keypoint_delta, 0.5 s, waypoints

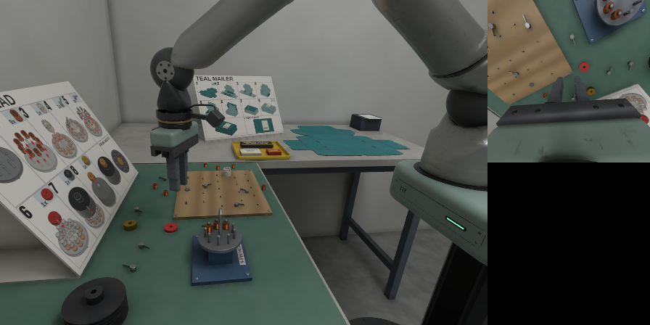R -127 244 519, 1 100 0, -26 0 -97, 22. Base. Camera 1133, 1 35 94, 100 -4 0

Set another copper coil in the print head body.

R433538607486500501509500498 B500500500
